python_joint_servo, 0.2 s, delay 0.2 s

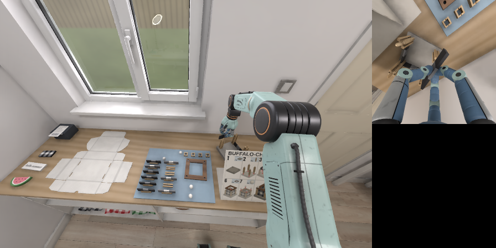R joints 1 44 70 1 58 -25, 609 -9 186, 0 1 -100, 92 40 1, 0, tips 0 -10 145, 4 5 144, -5 5 145. Torso joints 284. Base. Camera 55 215 790, 73 5 -69, 6 -100 0
arm.servo_j([0.018, 0.768, 1.222, 0.011, 1.020, -0.430])
arm.gripper.move(0.000)
arm.move_thumb(0.000, -0.010, 0.145)
arm.move_index(0.004, 0.005, 0.144)
arm.move_middle(-0.005, 0.005, 0.145)
torso.move(0.284)
base.move(0.000, 0.000, 0.000)

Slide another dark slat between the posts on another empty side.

arm.servo_j([0.083, 0.902, 1.000, 0.010, 1.100, -0.518])
arm.gripper.move(0.048)
arm.move_thumb(0.000, 0.024, 0.119)
arm.move_index(-0.032, -0.018, 0.100)
arm.move_middle(0.032, -0.018, 0.101)
